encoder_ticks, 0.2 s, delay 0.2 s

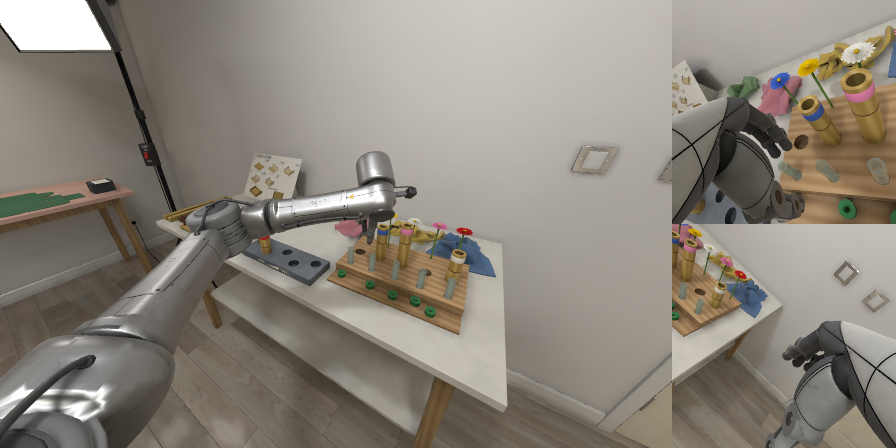R joints 14 106 30 111 -76 91 -148, 413 -382 371, 0 0 -100, 100 0 0, 104, tips 9 -10 133, 25 112 135, 7 113 135, -11 113 131. L joints 80 46 -59 103 55 -101 87, 719 147 196, -1 0 -100, -93 -36 1, 52, tips 13 -17 134, 26 -85 136, 7 -86 136, -11 -44 71. Torso joints 613. Base. Head 21 27. Camera 140 31 522, 83 32 -45, 36 -93 0
2209,3252,2392,3313,1181,3085,363,104,9,-10,133,25,112,135,7,113,135,-11,113,131,2953,2574,1375,3225,2669,902,3034,52,13,-17,134,26,-85,136,7,-86,136,-11,-44,71,613,0,0,2048,2286,2352

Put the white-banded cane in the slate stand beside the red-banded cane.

2209,3252,2392,3313,1181,3085,364,104,9,-10,133,25,112,135,7,113,135,-11,113,131,3014,2432,1335,3113,2655,891,3073,53,13,-16,134,26,-85,136,7,-86,135,-11,-44,71,613,0,0,2048,2285,2352
